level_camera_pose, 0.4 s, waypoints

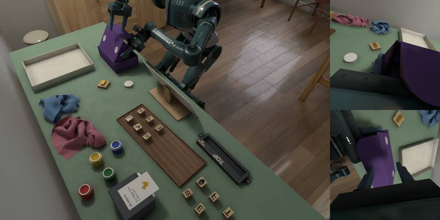R -260 587 1078, -30 93 -21, -76 -37 -54, 62. L -239 684 986, -74 37 -56, -61 -2 79, 16. Base. Camera 788, -1 76 65, 100 1 0
R435647519470593479424463446062 L440671496426537444439498579016 B500500500

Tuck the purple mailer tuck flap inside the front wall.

R435647519470593479424464446062 L450665503424546454448500585018
